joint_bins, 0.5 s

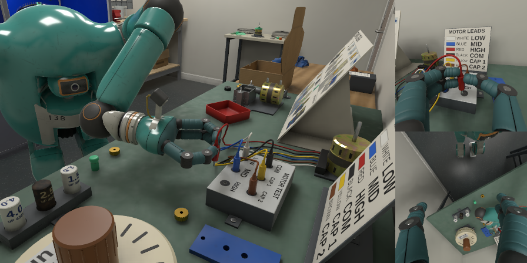R joints 160 63 -71 96 136 -115 -8, 355 -110 333, 0 0 -100, 0 100 0, 126, tips 0 -75 146, 12 74 147, -12 74 147. L joints 140 27 -127 82 -132 98 37, 709 150 105, 75 66 -7, 66 -75 -8, 5, tips 0 12 129, 12 -9 129, -12 -11 130. Torso joints 346. Base. Camera 1033 -115 338, -75 50 -44, 53 84 5

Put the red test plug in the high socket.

128 128 128 128 128 128 128 255 128 128 128 128 128 128 128 128 128 118 124 122 111 120 117 121 0 128 128 128 128 128 128 128 128 128 128 128 128 128
